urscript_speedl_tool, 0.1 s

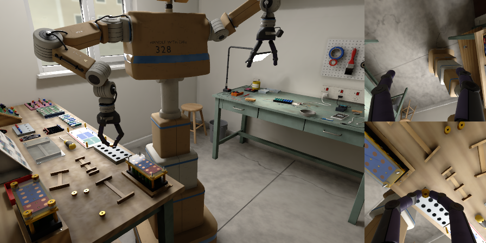R -300 441 871, 0 100 0, -100 0 0, 13, tips 0 -14 146, 0 15 146. L 354 128 1030, 0 100 0, -91 0 -41, 126, tips 0 75 146, 0 -74 147. Base. Camera 1371, 0 36 93, 100 0 0

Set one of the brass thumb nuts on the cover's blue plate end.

speedl(in_tool([0.059, -0.088, -0.004, 0.01, 0.07, -1.67]), a=5) # right
rq_move(254) # right
set_thumb([0.000, 0.000, 0.000]) # right
set_index([0.000, 0.000, 0.000]) # right
speedl(in_tool([0.000, 0.000, 0.000, 0.00, 0.00, 0.00]), a=5) # left
rq_move(0) # left
set_thumb([0.000, 0.000, 0.000]) # left
set_index([0.000, 0.000, 0.000]) # left
set_base([0.000, 0.000, 0.00])
